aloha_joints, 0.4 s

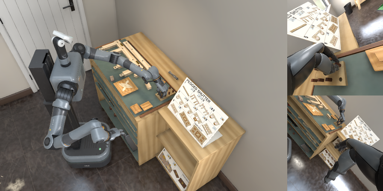R joints -21 56 46 125 97 -94 -34, 373 -450 1004, 1 -1 -100, 70 72 0, 96, tips 17 -13 122, 29 106 123, 6 107 125, -18 107 121. L joints 61 24 -51 68 55 -57 9, 718 0 886, 0 0 -100, -78 63 0, 0, tips 15 -36 123, 24 -55 125, 6 -44 70, -13 -40 61. Torso joints 626. Base. Camera 534 -1190 2294, 2 65 -76, 100 -4 0
[1.060, 0.419, -0.890, 1.189, 0.956, -1.002, 0.159, 0.00, 0.015, -0.036, 0.123, 0.024, -0.055, 0.125, 0.006, -0.044, 0.070, -0.013, -0.040, 0.061, -0.366, 0.973, 0.810, 2.177, 1.693, -1.648, -0.589, 1.00, 0.017, -0.013, 0.122, 0.029, 0.106, 0.123, 0.006, 0.107, 0.125, -0.018, 0.107, 0.121, 0.626, 0.000, 0.000, 0.000]

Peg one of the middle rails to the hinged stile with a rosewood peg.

[1.077, 0.474, -0.848, 1.279, 0.978, -1.083, 0.177, 0.01, 0.019, -0.049, 0.119, 0.023, -0.039, 0.119, 0.006, -0.044, 0.066, -0.013, -0.041, 0.057, -0.367, 0.973, 0.811, 2.179, 1.693, -1.648, -0.588, 1.00, 0.017, -0.013, 0.122, 0.029, 0.106, 0.124, 0.006, 0.107, 0.125, -0.018, 0.107, 0.121, 0.626, 0.000, 0.000, 0.000]
